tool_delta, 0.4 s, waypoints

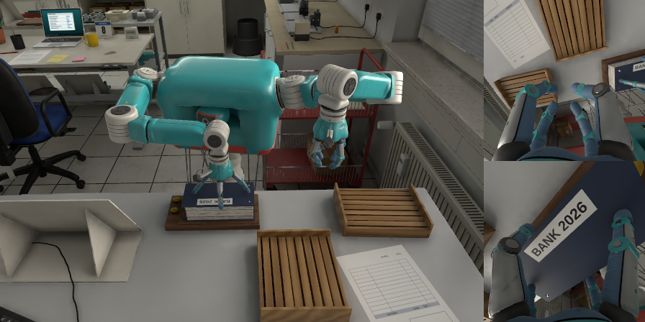R -82 742 886, 1 100 0, 0 0 100, 113, tips 0 -64 124, 88 0 115, 0 62 124, -82 0 118. L 205 539 766, 0 100 0, -87 0 -49, 32, tips 0 23 123, 22 0 123, 0 -22 123, -22 0 123. Base. Camera 1583, -1 57 82, 100 2 0

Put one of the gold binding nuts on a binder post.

R500500459500500500513t500492500i506500495m500510500r492500495 L500500500500500500501t500500500i501500500m500499500r499500500 B500500500
